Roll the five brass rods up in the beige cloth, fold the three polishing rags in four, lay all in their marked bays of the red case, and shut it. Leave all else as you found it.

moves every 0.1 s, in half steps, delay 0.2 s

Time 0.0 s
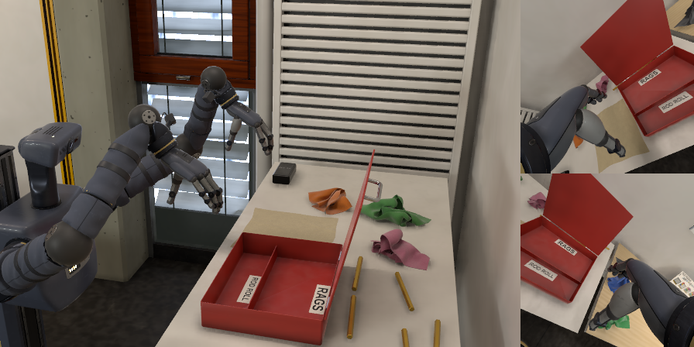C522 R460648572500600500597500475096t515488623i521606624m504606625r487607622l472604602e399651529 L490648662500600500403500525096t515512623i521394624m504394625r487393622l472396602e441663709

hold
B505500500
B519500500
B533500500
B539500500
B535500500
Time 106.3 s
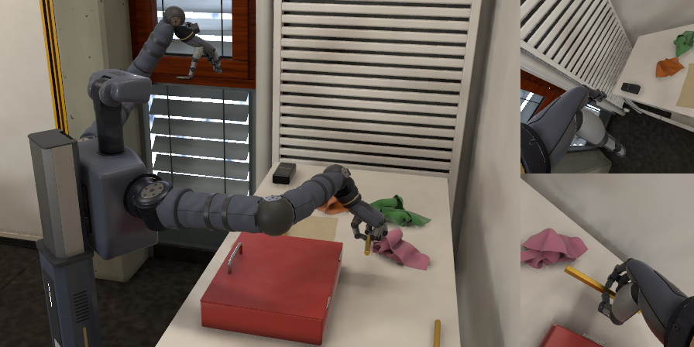C522 R576706633500600500597500477003t518533607i519556608m507545563r490543556l478542551e507655570 L451618778500600500420500440096t515512623i521394624m504394625r487393622l472396602e384633769

R477498573500502500500e516484556
R473498570e513484555
R472498571
R470502572
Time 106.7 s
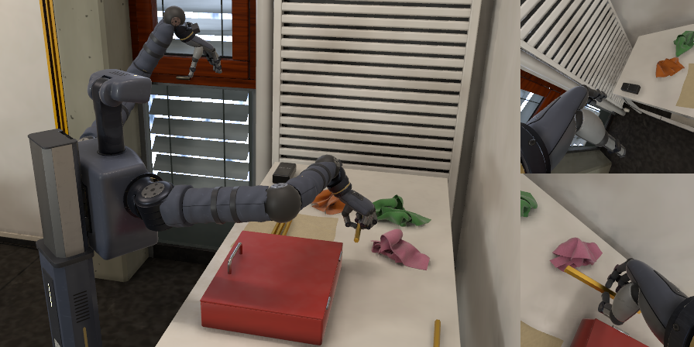C522 R571706650500600500597500476003t518533607i519556608m507545563r490543556l478542551e511652583 L451618778500600500420500440096t515512623i521394624m504394625r487393622l472396602e384633769

R468504573
R467506574500502500500
R462508575
R459510574
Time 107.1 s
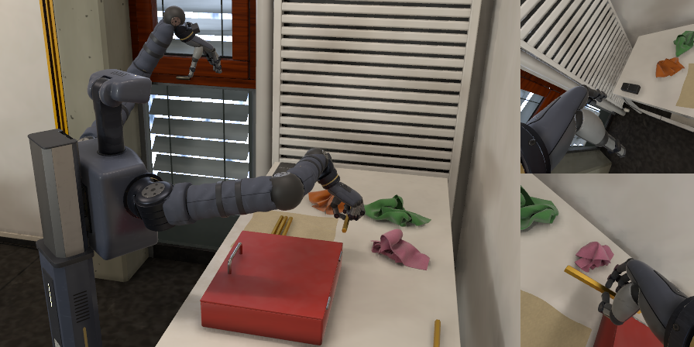C522 R565707666500600500597500476003t518533607i519556608m507545563r490543556l478542551e514651596 L451618778500600500420500440096t515512623i521394624m504394625r487393622l472396602e384633769

R457510566
R456512560
R453514550502502499500
R449514543
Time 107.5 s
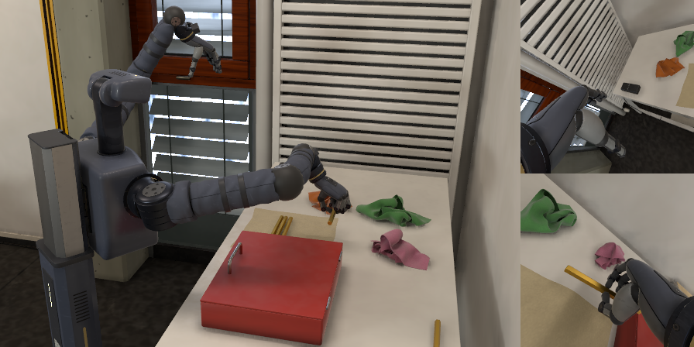C522 R556710682500600500597500475003t518533607i519556608m507545563r490543556l478542551e514651610 L451618778500600500420500440096t515512623i521394624m504394625r487393622l472396602e384633769

R445514536500500500500
R440516532
R433520532e494500533
R429522529e493502536
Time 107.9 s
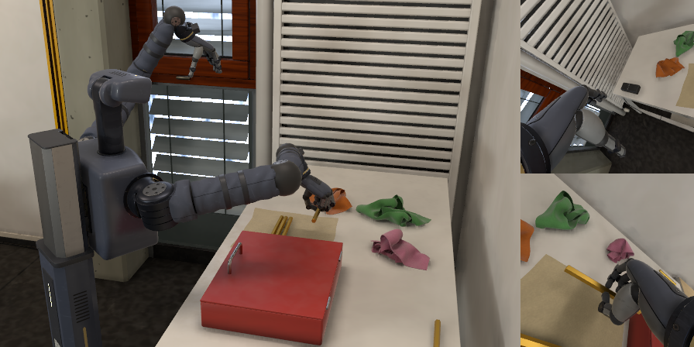C522 R545713692500600500596500474003t518533607i519556608m507545563r490543556l478542551e514652619 L451618778500600500420500440096t515512623i521394624m504394625r487393622l472396602e384633769

R431524528e493508536
R436526525e492508534
R448526518
R461526513
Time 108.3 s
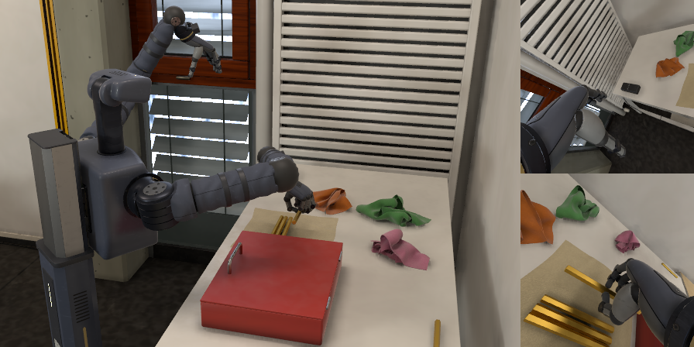C522 R530718699500600500597500474003t518533607i519556608m507545563r490543556l478542551e512653627 L451618778500600500420500440096t515512623i521394624m504394625r487393622l472396602e384633769

R474524508
R484522504
R489520501
R492520502
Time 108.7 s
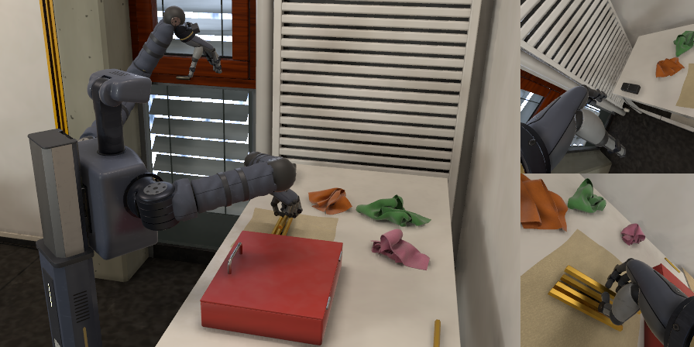C522 R521724702500600500597500474003t518532607i519556608m507545563r490543556l478542551e511656632 L451618778500600500420500440096t515512623i521394624m504394625r487393622l472396602e384633769

R496516500t499503498i501493495
R498510501
R500504500
hold
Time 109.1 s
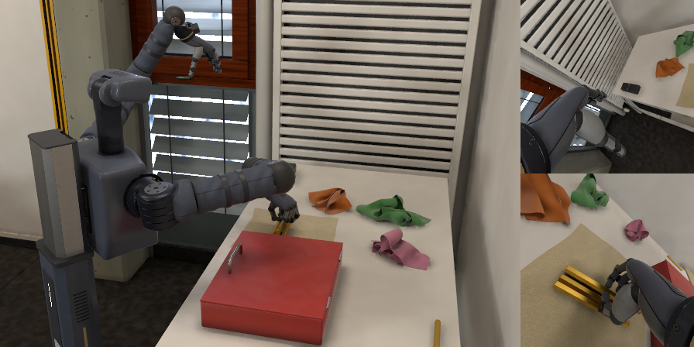C522 R519729703500600500597500474003t518533607i519556608m507545563r490543556l478542551e511658634 L451618778500600500420500440096t515512623i521394624m504394625r487393622l472396602e384633769

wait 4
R499498498
hold
hold
hold
R499500498
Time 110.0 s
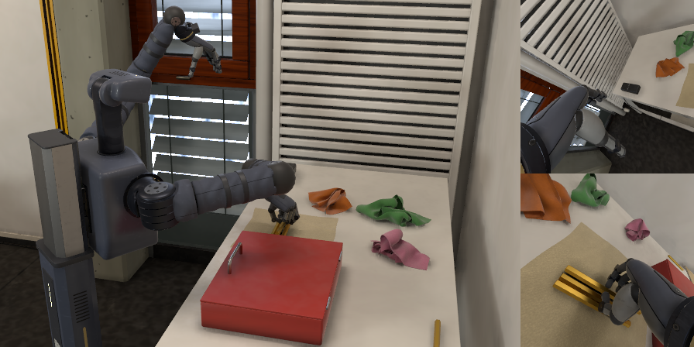C522 R519730702500600500597500474002t518533607i519556608m507545563r490543556l478542551e511658634 L451618778500600500420500440096t515512623i521394624m504394625r487393622l472396602e384633769

R499502498
R500504500
R500506500
R500508500
R500506500
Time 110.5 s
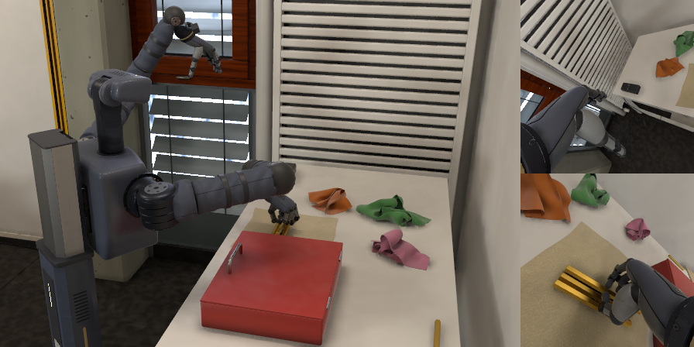C522 R519731702500600500597500474002t518533607i519556608m507545563r490543556l478542551e511659634 L451618778500600500420500440096t515512623i521394624m504394625r487393622l472396602e384633769

R500504500
R499502498
hold
R500500500
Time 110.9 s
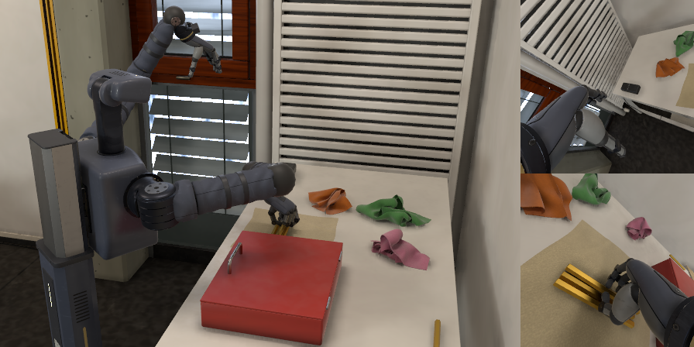C522 R519732702500600500597500474002t518533607i519556608m507545563r490543556l478542551e511660634 L451618778500600500420500440096t515512623i521394624m504394625r487393622l472396602e384633769

hold
hold
hold
R499500498t499502499i501495497
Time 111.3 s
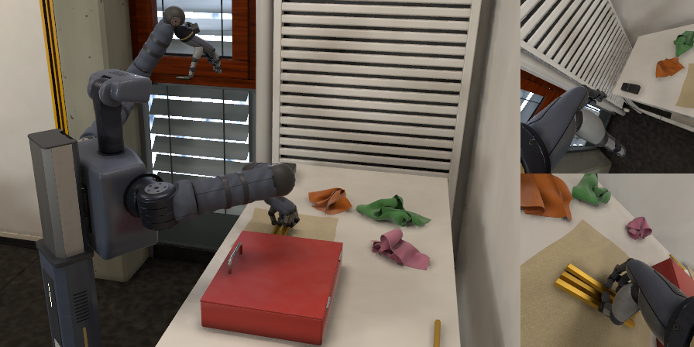C522 R519733702500600500597500474002t518533607i519556608m507545563r490543556l478542551e511660634 L451618778500600500420500440096t515512623i521394624m504394625r487393622l472396602e384633769

Rt499501499i500498499
Rt500499500i500501500
Rt500497500i499502500
R500498500t501496501i500503499
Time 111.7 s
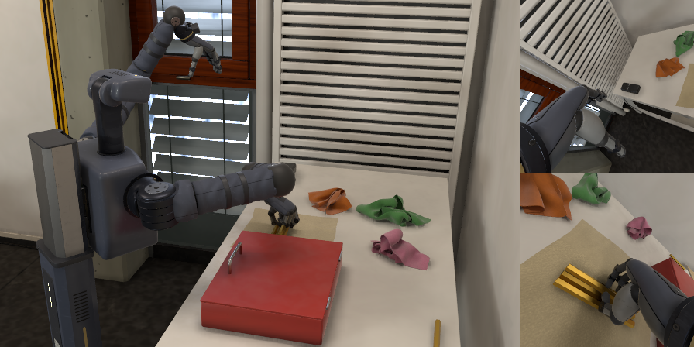C522 R519733702500600500597500474003t518533607i519556608m507545563r490543556l478542551e511660634 L451618778500600500420500440096t515512623i521394624m504394625r487393622l472396602e384633769

Rt500495500i499507500m500500501r500500501l500500501
Rt500499499i499507500m500499505r500498504l501498503
Rm500500506r500499503l501497504
Rt499502499m500500506r500498506l500499503
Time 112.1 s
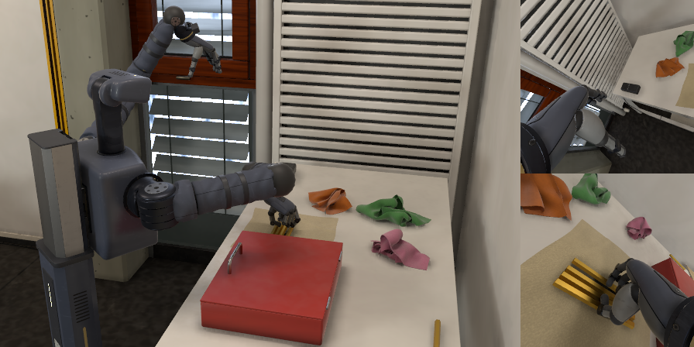C522 R519733702500600500597500474010t518528608i519561608m507545564r490543556l478542551e511660634 L451618778500600500420500440096t515512623i521394624m504394625r487393622l472396602e384633769

Rm500500506r500499505l500499502
Rm500499505r500500504l500500502
Rr500500502
Rr500500502l500500502
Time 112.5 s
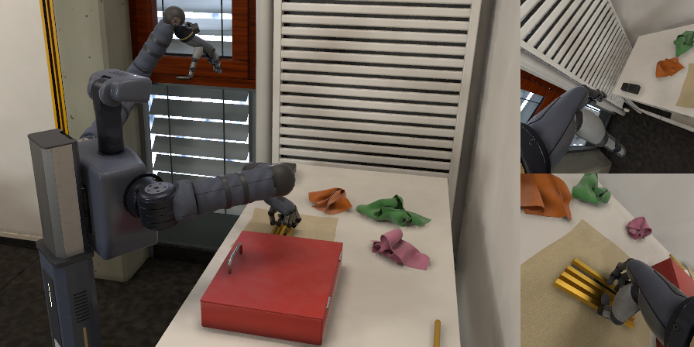C522 R519733702500600500597500474010t517529606i518565608m507544572r490540563l478540555e511660634 L451618778500600500420500440096t515512623i521394624m504394625r487393622l472396602e384633769

hold
Rr500500502l500500502
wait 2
R500494500l501500501
R500486500
R500480500
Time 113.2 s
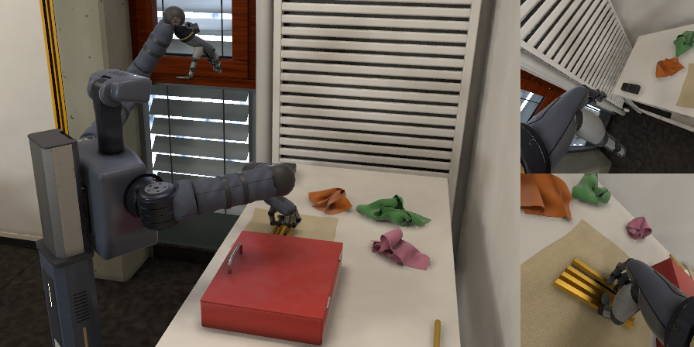C522 R519733702500600500597500474010t517529606i518565608m507543574r490541566l478539558e511660634 L451618778500600500420500440096t515512623i521394624m504394625r487393622l472396602e384633769

R500476500
R500474500
R500474500
R498480501
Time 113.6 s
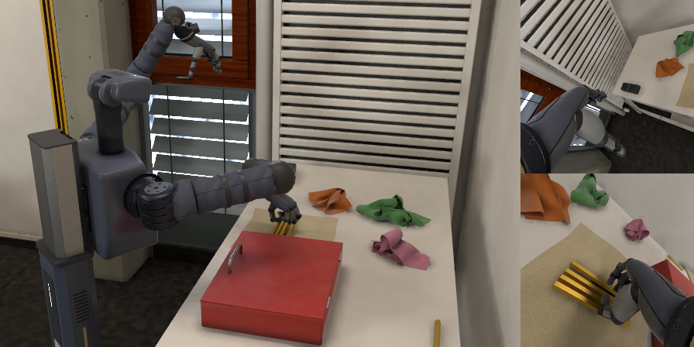C522 R519729702500600500596500474010t517529606i518565608m507543574r490541566l479539559e511658633 L451618778500600500420500440096t515512623i521394624m504394625r487393622l472396602e384633769

R497486499
R499492498
hold
hold
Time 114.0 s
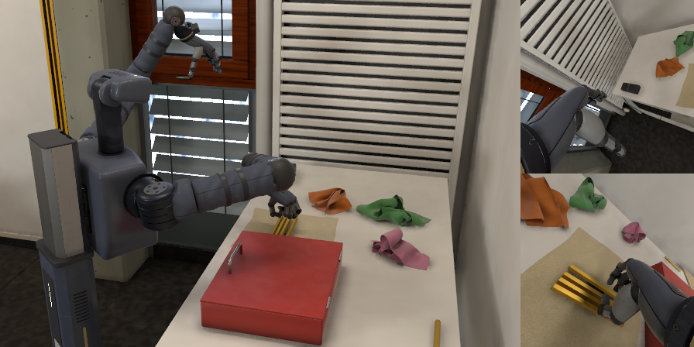C522 R519724702500600500597500474010t517529606i518565608m507543574r490541566l479539559e511656633 L451618778500600500420500440096t515512623i521394624m504394625r487393622l472396602e384633769

hold
R507486489t500497500i499503500
R516468475
R525448458
R529436446
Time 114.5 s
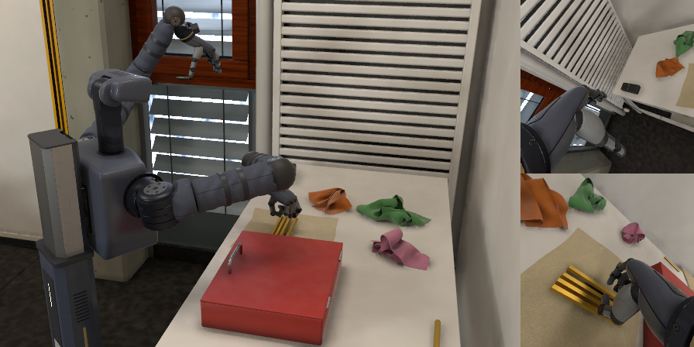C522 R520723701500600500597500474010t517529606i518565608m507543574r490541566l479539559e511655631 L451618778500600500420500440096t515512623i521394624m504394625r487393622l472396602e384633769

R532434440
R536440438
R538450437
R537462435
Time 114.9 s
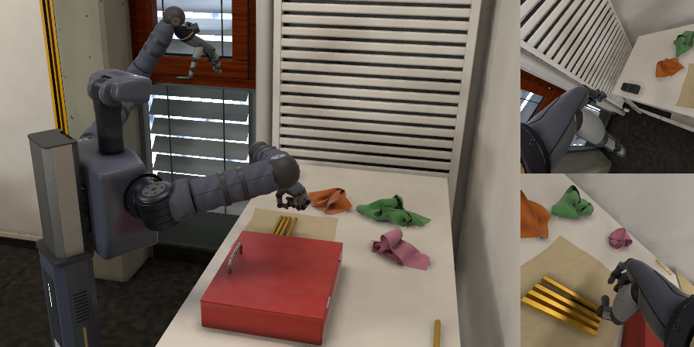C522 R526710691500600500597500474014t517527606i517568608m507543574r490541566l479539559e513648618 L451618778500600500420500440096t515512623i521394624m504394625r487393622l472396602e384633769

R536478431
R539490427
R541498423
R542500421
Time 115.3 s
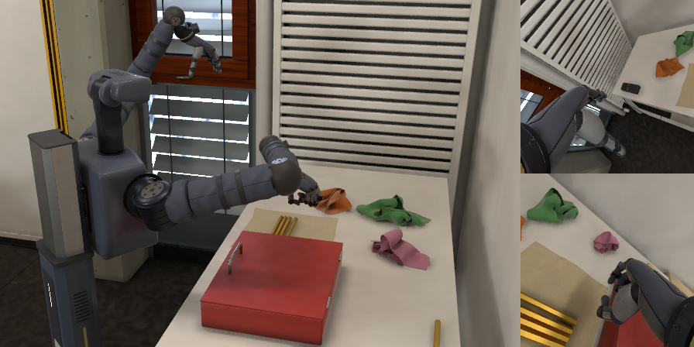C522 R534701676500600500597500474014t517527606i517568608m507543574r490541566l479539559e513646602 L451618778500600500420500440096t515512623i521394624m504394625r487393622l472396602e384633769

R544500415
R544500412500502500500
R545502410e476516422
R546502407e470518420
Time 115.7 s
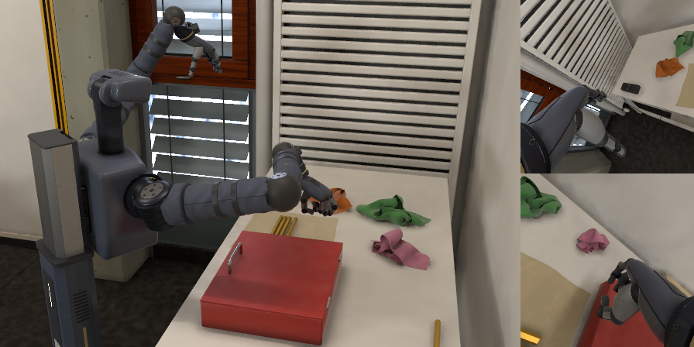C522 R544701658500600500597500474014t517527606i517568608m507543574r490541566l479539559e511649584 L451618778500600500420500440096t515512623i521394624m504394625r487393622l472396602e384633769

R547502404e468524424
R548502403e466528429
R548502406e465522439
R546504407
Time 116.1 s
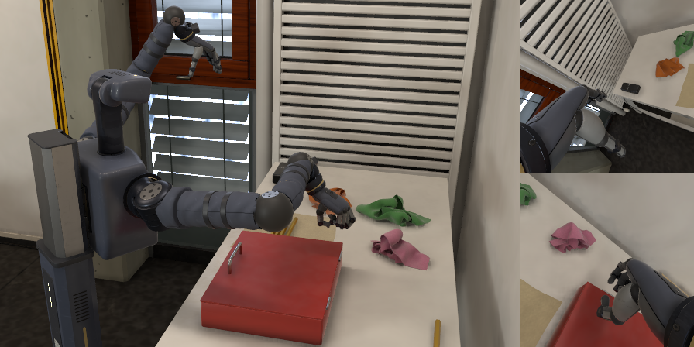C522 R554702638500600500596500473014t517527606i517568608m507543574r490541566l479539559e505653567 L451618778500600500420500440096t515512623i521394624m504394625r487393622l472396602e384633769

R547502409
R546502411499502498500
R546504416
R544504420
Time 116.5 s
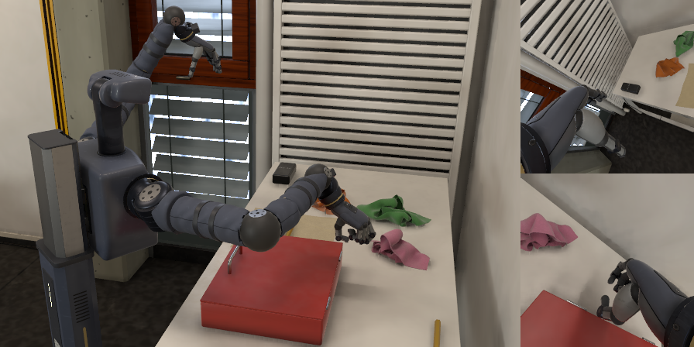C522 R564702617500600500596500473014t517527606i517568608m507543574r490541566l479539559e497659554 L451618778500600500420500440096t515512623i521394624m504394625r487393622l472396602e384633769

R542504425
R543504430
R541506435500502500500
R539508439
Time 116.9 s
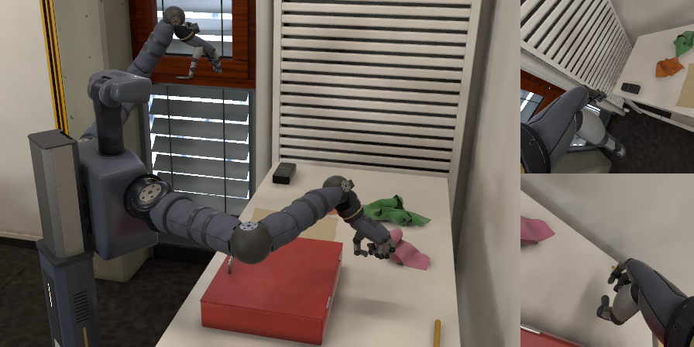C522 R574703599500600500596500473014t517527606i517568608m507543574r490541566l479539559e493663549 L451618778500600500420500440096t515512623i521394624m504394625r487393622l472396602e384633769

R538512441
R538516441
R537518444
R536522447
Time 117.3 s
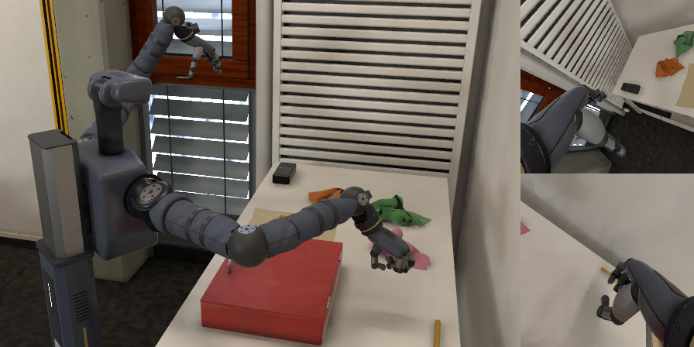C522 R583705585499600500596501472014t517527606i517568608m507543574r490541566l479539559e492664548 L451618778500600500420500440096t515512623i521394624m504394625r487393622l472396602e384633769

R536526450
R536526450
R537528451499502498500e512492516
R535532452e515490519
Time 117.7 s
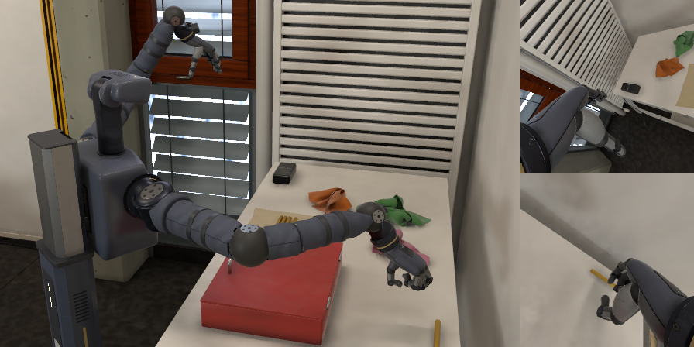C522 R591710573499600500596501472014t517527606i517568608m507543574r490541566l479539559e493664549 L451618778500600500420500440096t515512623i521394624m504394625r487393622l472396602e384633769

R532532456
R532536459
R533536461
R532536463
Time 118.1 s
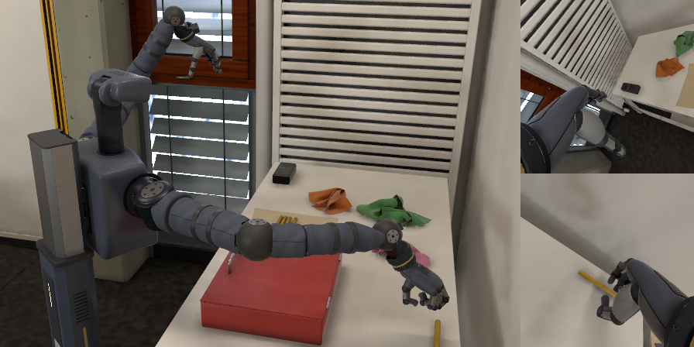C522 R599717562500600500596500471014t517527606i517568608m507543574r490541566l479539559e497663553 L451618778500600500420500440096t515512623i521394624m504394625r487393622l472396602e384633769

R525530472
R518520483
R509510492
hold
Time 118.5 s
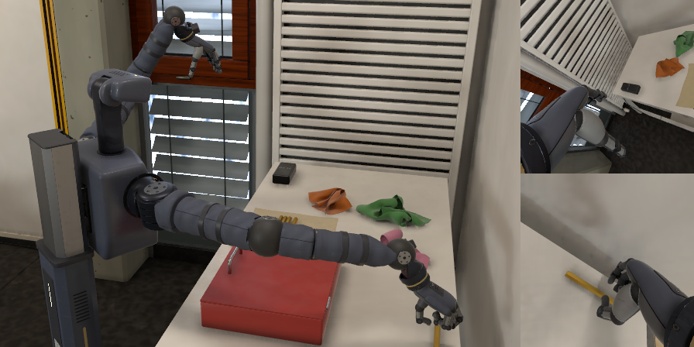C522 R606725554500600500596500471014t517527606i517568608m507543574r490541566l479539559e503665561 L451618778500600500420500440096t515512623i521394624m504394625r487393622l472396602e384633769

hold
hold
R499506498
R499516498
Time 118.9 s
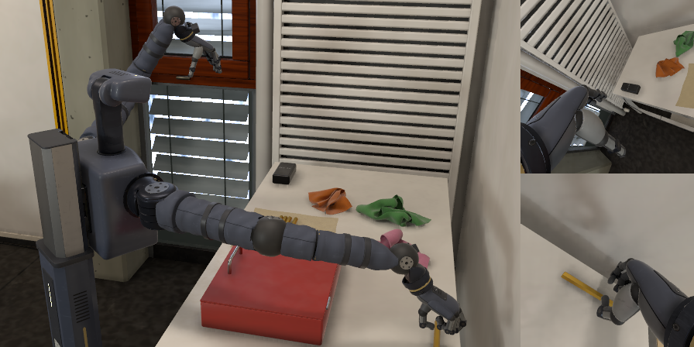C522 R607726553500600500596500471014t517527606i517568608m507543574r490541566l479539559e504666564 L451618778500600500420500440096t515512623i521394624m504394625r487393622l472396602e384633769

R500524500
R498526501
R499524498
R499522498
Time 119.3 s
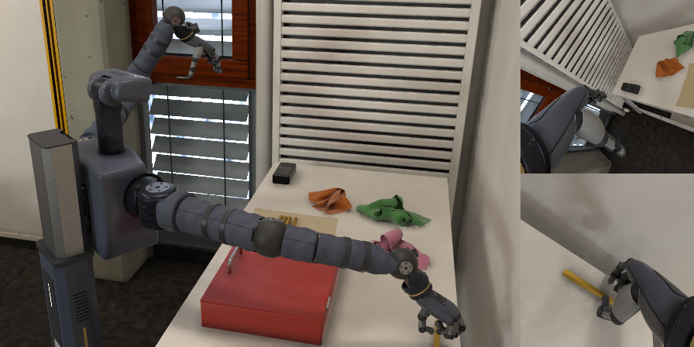C522 R607730553500600500596500471014t517527606i517568608m507543574r490541566l479539559e504667564 L451618778500600500420500440096t515512623i521394624m504394625r487393622l472396602e384633769

R500518500
R500514500
R499512503
R499510503
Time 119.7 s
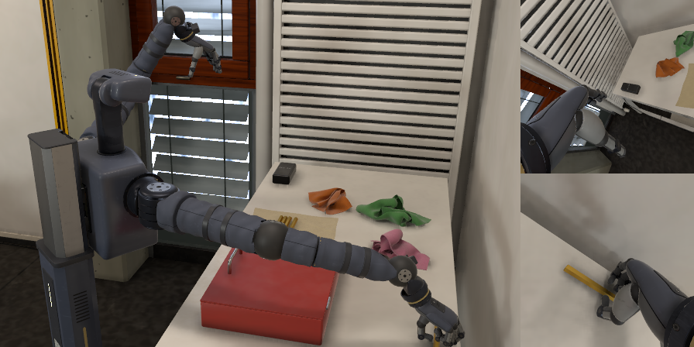C522 R607735553500600500596500471014t517527606i517568608m507543574r490541566l479539559e505669565 L451618778500600500420500440096t515512623i521394624m504394625r487393622l472396602e384633769

R500508500
hold
hold
hold
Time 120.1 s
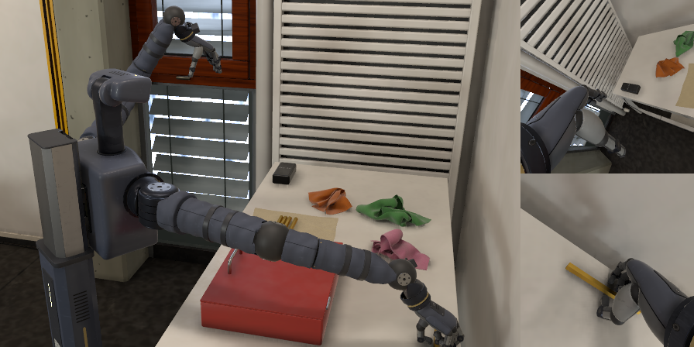C522 R607737553500600500596500471014t517527606i517567607m507543574r490541566l479539559e505670566 L451618778500600500420500440096t515512623i521394624m504394625r487393622l472396602e384633769

hold
R500502500
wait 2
Rt500505500i500496501
hold
Ri500495500
Rt500498500i501495500
Ri501495500
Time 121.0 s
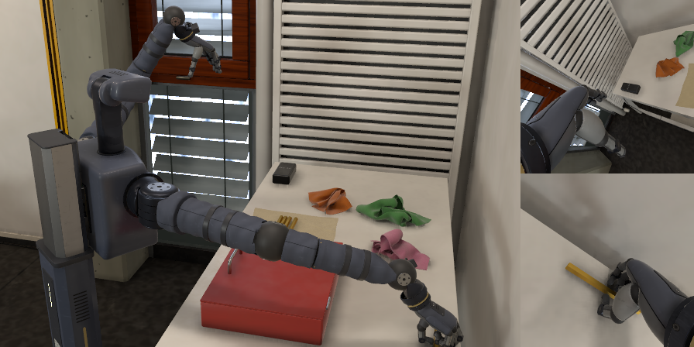C522 R607737553500600500596500471009t517530607i518564608m507543574r490541566l479539559e505671566 L451618778500600500420500440096t515512623i521394624m504394625r487393622l472396602e384633769

Ri501495500
Ri500496500
Ri500496500
Rt500501500i500499500
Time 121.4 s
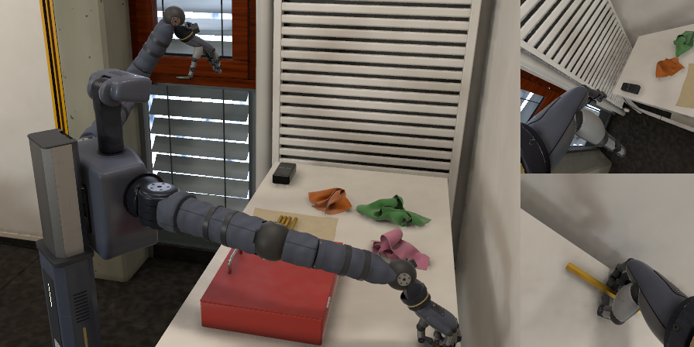C522 R607737553500600500596500471008t517528606i519559607m507543574r490541566l479539559e505671566 L451618778500600500420500440096t515512623i521394624m504394625r487393622l472396602e384633769

Rt500504499i500498499m500500499r500500499l500500499
Rt501506498i501497498m500500497r500500497l500500497
Rt501506498i501496498
Rt501506498i501494498m500500497r500500497
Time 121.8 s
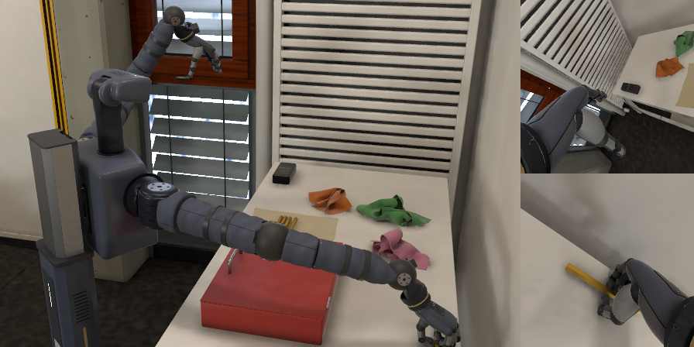C522 R607737553500600500596500471006t517530606i519557607m507543573r490541566l479539559e505671566 L451618778500600500420500440096t515512623i521394624m504394625r487393622l472396602e384633769

Rt500505498m500500497r500500497l501501498
Ri501493497m500500497l501501498
R500500500i501494497m500500497r500500497l501501498
Rm500500497r500500497l500500498
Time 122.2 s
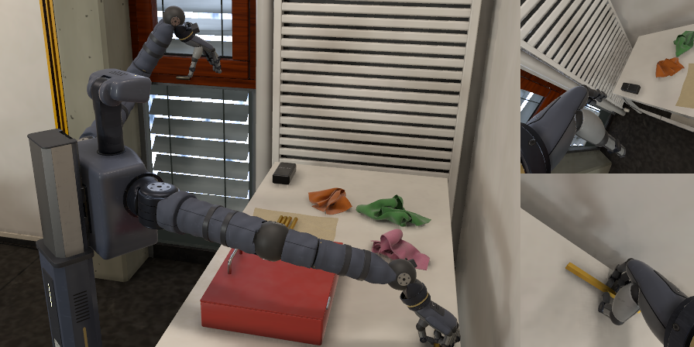C522 R607737553500600500596500471003t518533606i519557607m507543569r490540562l479540555e505671566 L451618778500600500420500440096t515512623i521394624m504394625r487393622l472396602e384633769

R502496499
R500492500m500500497r500501497l500500498
R500488500
R500484500
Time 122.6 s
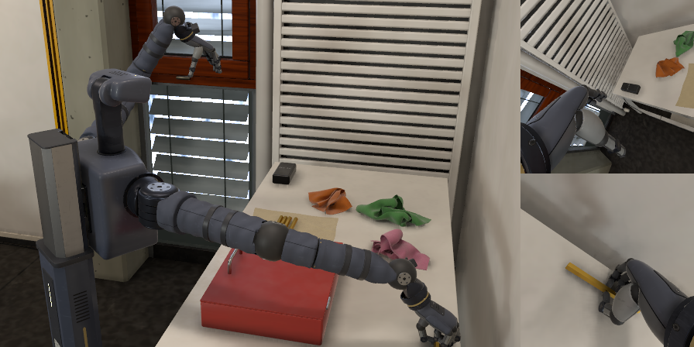C522 R607736553500600500596500471002t518533606i518557608m507543566r490540559l479540553e505670566 L451618778500600500420500440096t515512623i521394624m504394625r487393622l472396602e384633769

R500478500i502493496m500501499r499501499l500501499
R498476501
R498476501
R500480500m500501499r500501499
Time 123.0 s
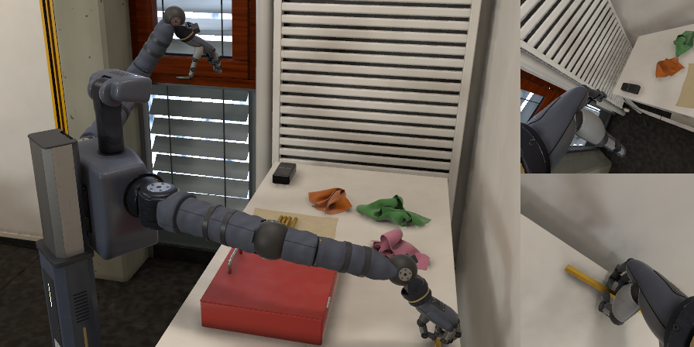C522 R607733553500600500596500471002t518534606i519557608m507544564r490542557l479541552e505669565 L451618778500600500420500440096t515512623i521394624m504394625r487393622l472396602e384633769

R500488500
hold
hold
hold
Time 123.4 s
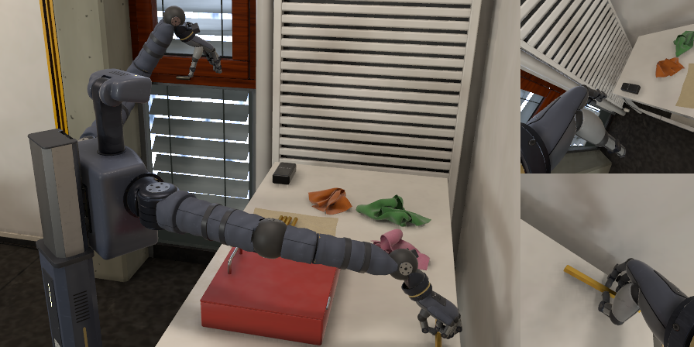C522 R607730553500600500596500471002t519534606i520557608m507545563r490543556l478541551e504668564 L451618778500600500420500440096t515512623i521394624m504394625r487393622l472396602e384633769

hold
R500496500
R498494501
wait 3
R500488507
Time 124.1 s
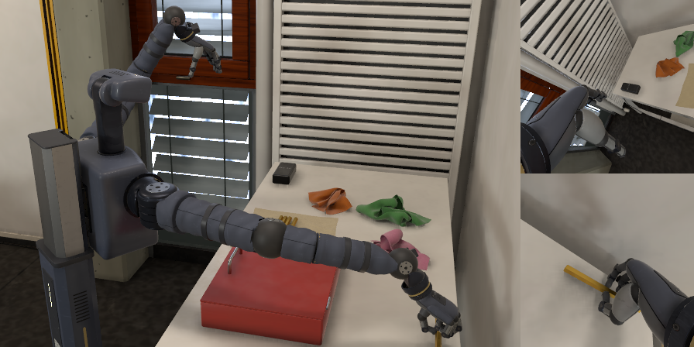C522 R607729553500600500596500471002t519534606i520557608m507545563r490543556l478541551e504667563 L451618778500600500420500440096t515512623i521394624m504394625r487393622l472396602e384633769

R499478514
R496466525
R494458533
R493454536500498500500
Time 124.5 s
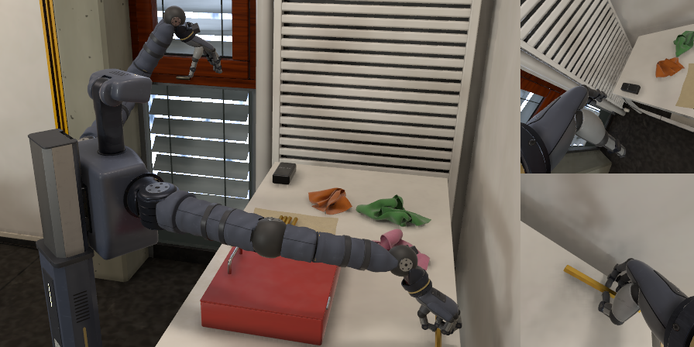C522 R607727555500600500596500471002t519534606i520557608m507545563r490543556l478541551e504666563 L451618778500600500420500440096t515512623i521394624m504394625r487393622l472396602e384633769

R491458537
R492464542
R493470543
R491476544
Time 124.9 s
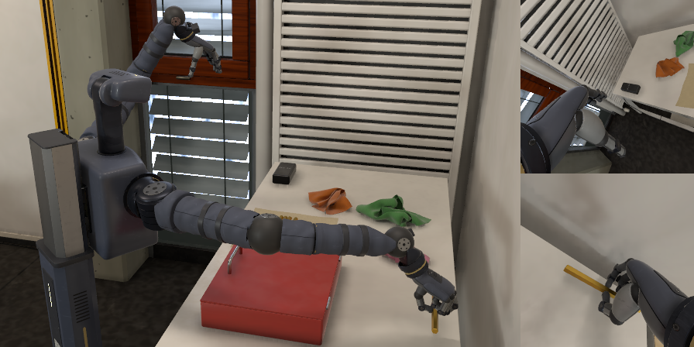C522 R605718562500600500596500472002t519534606i520557608m507545563r490543556l478541551e502663560 L451618778500600500420500440096t515512623i521394624m504394625r487393622l472396602e384633769

R488480548
R487484554e496486500
R486486556
R484486560501498502500
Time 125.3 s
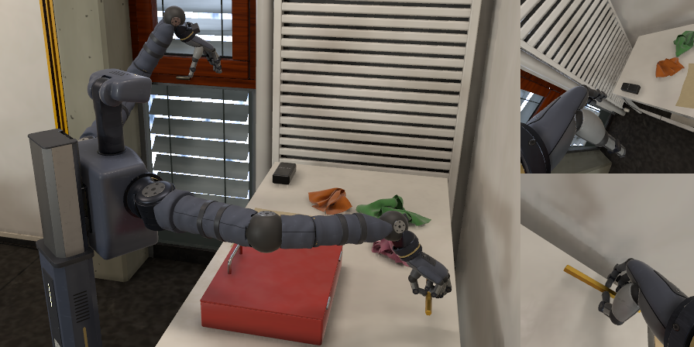C522 R603713572500600500596500472002t519534606i520557608m507545563r490543556l478541551e501661560 L451618778500600500420500440096t515512623i521394624m504394625r487393622l472396602e384633769

R481488564
R480488566
R480488569
R479490572
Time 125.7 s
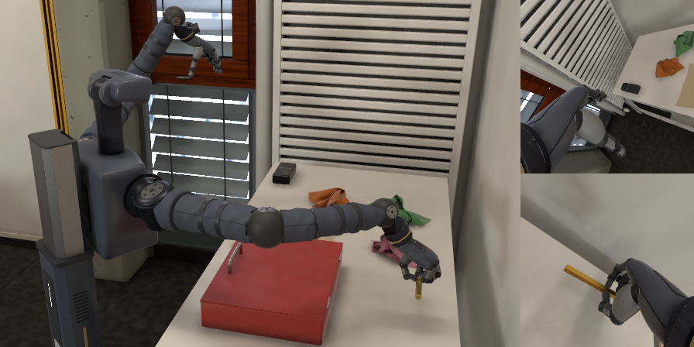C522 R600711585500600500596500472002t519534606i520557608m507545563r490543556l478541551e502659560 L451618778500600500420500440096t515512623i521394624m504394625r487393622l472396602e384633769

R477490573
R475490577
R475492577
R473492578500498500500t499502498i500493496e509482525
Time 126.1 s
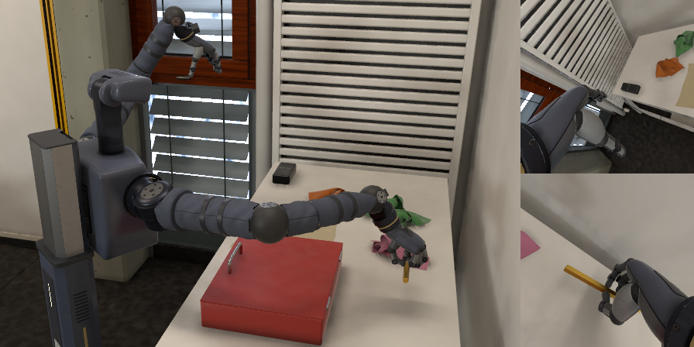C522 R596709601500600500596500472002t519534606i520557608m507545563r490543556l478541551e504657564 L451618778500600500420500440096t515512623i521394624m504394625r487393622l472396602e384633769

R470492577
R470490577
R469492578
R469494578
